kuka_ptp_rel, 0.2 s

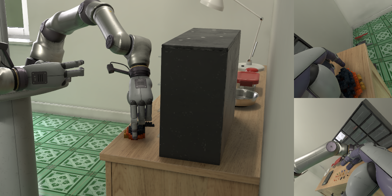R joints 5 65 51 67 86 -28, 569 -38 206, -62 78 -5, 79 62 0, 86, tips 17 0 137, 27 103 138, 5 103 138, -11 30 88. L joints -9 71 47 -5 32 -27, 747 95 31, 1 0 -100, -84 55 -1, 60, tips 17 5 137, 28 -107 138, 6 -36 97, -11 -30 87. Camera 1556 -564 435, -72 63 -29, 65 76 1

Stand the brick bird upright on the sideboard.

R: GRIP(86.1)
L: PTP_REL {A1 -0.07, A2 -0.18, A3 0.03, A4 -0.04, A5 0.15, A6 0.08}
L: GRIP(60.1)
